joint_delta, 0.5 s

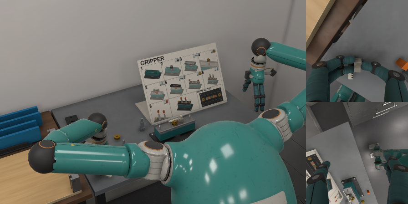R joints 101 109 -38 131 124 -103 -114, 336 -313 188, -1 0 -100, -98 18 1, 126, tips 0 -75 146, 12 74 147, -12 74 147. L joints 106 114 -84 140 -85 73 5, 342 347 10, 0 0 -100, 71 -71 0, 11, tips 0 16 128, 12 -12 130, -12 -12 130. Torso joints 344. Base. Camera -696 543 1060, 76 -30 -57, -37 -93 0

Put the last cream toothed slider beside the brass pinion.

R500501500500500500500500i500500500 L508506512500516514495489t500490495i500509495m500509497 B500500500
